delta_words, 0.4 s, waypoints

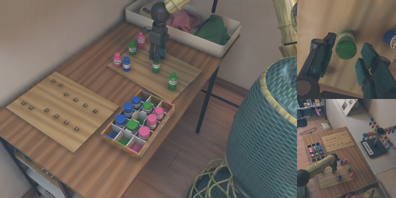R 70 809 1039, 0 100 0, 53 0 85, 46. Camera 1726, 2 74 67, 100 -3 0

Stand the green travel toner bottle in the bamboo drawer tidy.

R down 21 tipaway 0
